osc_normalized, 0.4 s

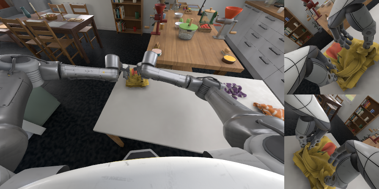R 690 -45 907, 0 0 -100, 97 26 0, 36, tips 14 25 134, 25 77 136, 6 77 135, -11 77 131. L 698 64 893, 0 0 -100, -94 34 0, 0, tips 17 -43 135, 28 -57 136, 6 -47 133, -11 -51 132. Base. Camera 131 -6 1411, 60 -5 -80, -9 -100 0

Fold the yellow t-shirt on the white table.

[-0.084, -0.019, 0.020, 0.000, 0.000, 0.000, 0.06, 0.000, -0.019, 0.000, 0.000, 0.026, 0.000, 0.000, 0.020, 0.000, 0.000, 0.026, 0.000, 0.000, 0.000, 0.000, 0.000, 0.000, 0.000, 1.00, 0.000, 0.000, 0.000, 0.000, 0.000, 0.000, 0.000, 0.000, 0.000, 0.000, 0.000, 0.000, 0.000, 0.000, 0.000]
